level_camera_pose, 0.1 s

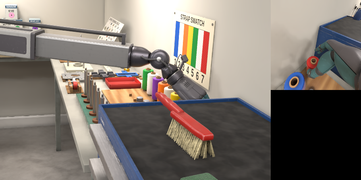R 251 454 1319, 41 87 29, 58 0 -82, 71, tips 15 5 122, 23 92 122, 6 90 123, -9 31 78, -18 33 71. Base. Camera 589, 1 28 96, 100 -4 0
R563613580541587529558500418071t500500500i500500500m500500500r500500500l500500500 B500500500

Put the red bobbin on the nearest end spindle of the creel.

R563614580541587529558500418069t500501500i500497501m500499500r500500499l501500500
